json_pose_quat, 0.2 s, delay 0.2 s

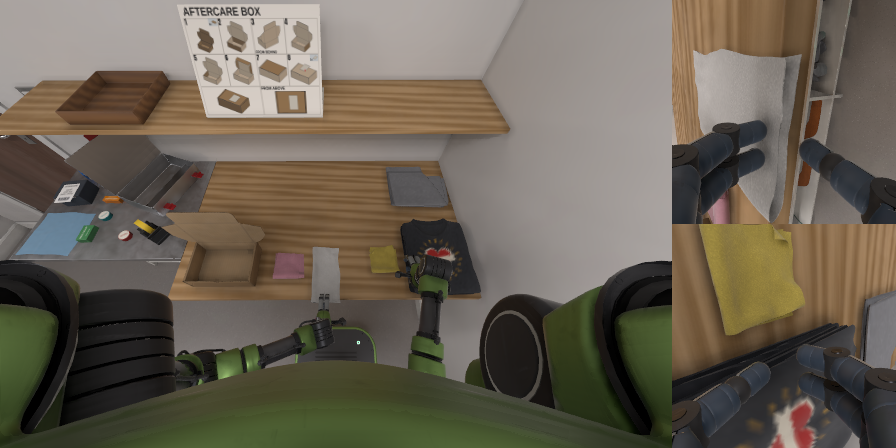R 402 -289 121, 65 0 -76, 76 0 65, 20, tips 0 -19 145, 12 18 146, -12 18 146. L 283 47 -1, 79 0 -62, -62 0 -79, 24, tips 0 20 145, 12 -21 146, -12 -21 146. Base. Head 0 60. Camera 98 0 975, 50 0 -87, 0 -100 0
{"right": {"position": [0.402, -0.289, 0.121], "rotation": [0.241, 0.665, 0.663, 0.245], "gripper": 0.020, "thumb": [0.000, -0.019, 0.145], "index": [0.012, 0.018, 0.146], "middle": [-0.012, 0.018, 0.146]}, "left": {"position": [0.283, 0.047, -0.001], "rotation": [0.309, -0.635, 0.637, -0.308], "gripper": 0.024, "thumb": [0.000, 0.020, 0.145], "index": [0.012, -0.021, 0.146], "middle": [-0.012, -0.021, 0.146]}, "base": [0.000, 0.000, 0.000], "head": [0.001, 1.048]}

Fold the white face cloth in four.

{"right": {"thumb": [0.000, -0.020, 0.145], "middle": [-0.012, 0.019, 0.146]}, "left": {"position": [0.286, 0.047, -0.003], "rotation": [0.277, -0.650, 0.652, -0.276], "thumb": [0.000, 0.019, 0.145], "index": [0.012, -0.019, 0.146], "middle": [-0.012, -0.020, 0.146]}, "head": [-0.001, 1.048]}
